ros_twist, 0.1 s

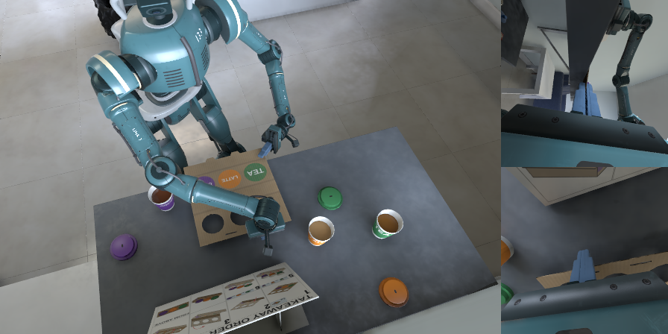R 614 -171 43, -2 0 -100, -51 -86 1, 0. L 386 69 -1, 22 -97 10, -13 8 99, 1. Base. Camera 817 -442 1080, -34 36 -87, 73 69 0

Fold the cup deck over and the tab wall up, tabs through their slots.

right_twist: {linear: {x: -0.039, y: 0.021, z: 0.001}, angular: {x: 0.00, y: 0.00, z: 0.00}}
right_gripper: {position: 0.000}
left_twist: {linear: {x: -0.005, y: -0.002, z: -0.006}, angular: {x: -0.33, y: -0.58, z: -0.01}}
left_gripper: {position: 0.000}
cmd_vel: {linear: {x: 0.000, y: 0.000}, angular: {z: 0.00}}
